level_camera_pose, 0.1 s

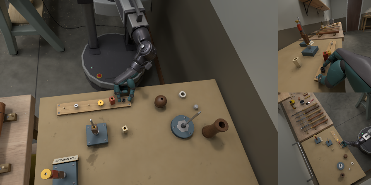R 12 707 318, 11 67 -73, -99 0 -15, 12, tips 15 26 122, 15 69 123, 7 37 87, -8 31 78, -18 32 70. Base. Camera 1616, 10 89 44, 99 -11 0
R503677329511567427401500485012t500500500i500500500m500500500r500500500l500500500 B500500500

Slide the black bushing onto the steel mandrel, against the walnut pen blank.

R503677329511567426401500485006t500505500i500496499r500500499
